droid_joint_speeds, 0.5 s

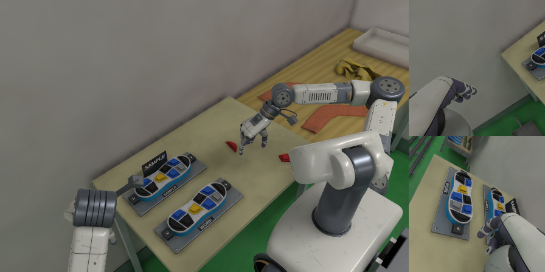R joints 124 72 -121 118 119 -54 -32, 448 -233 162, 0 0 -100, 36 93 0, 52, tips 15 1 124, 15 92 125, 7 44 74, -10 40 66, -22 39 60. L joints 100 78 -61 119 86 -95 40, 452 350 313, 0 0 -100, -100 0 0, 96, tips 15 12 123, 21 -106 124, 4 -106 125, -13 -107 122, -28 -104 102. Torso joints 657. Camera -57 443 1010, 55 -48 -68, -69 -73 -4

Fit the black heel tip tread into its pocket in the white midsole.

done
